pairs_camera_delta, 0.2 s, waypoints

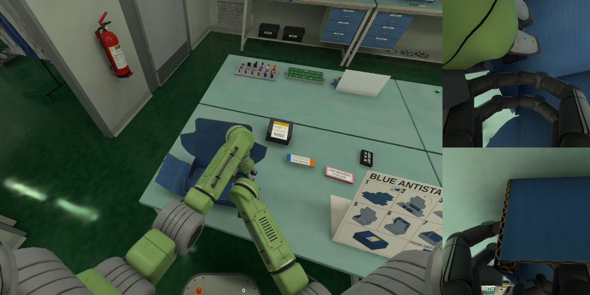R 100 189 821, 13 20 97, -98 -15 16, 4, tips 17 -11 130, 18 9 129, -18 10 128, -18 -11 130. L 91 123 810, 13 60 79, -85 -34 40, 0, tips 18 8 131, 18 -4 126, -18 -3 126, -18 10 130. Base. Head 0 52. Camera 1607, 0 -62 -78

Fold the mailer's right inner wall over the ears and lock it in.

R: position x=+0 y=+3 z=+2 rotation rx=-0.4 ry=+1.0 rz=-0.4 grip=-4 thumb thumb_x=+1 thumb_y=+20 thumb_z=-15 index index_x=+0 index_y=-27 index_z=-23 middle middle_x=+0 middle_y=-27 middle_z=-21 ring ring_x=+0 ring_y=+28 ring_z=-23 | L: position x=-2 y=+18 z=+19 rotation rx=+0.4 ry=-1.8 rz=+1.0 thumb thumb_x=+0 thumb_y=-4 thumb_z=-2 index index_x=+0 index_y=+1 index_z=+4 middle middle_x=+0 middle_y=-1 middle_z=+3 ring ring_x=+0 ring_y=-4 ring_z=-2 | head pan=+0.1 tilt=+0.0
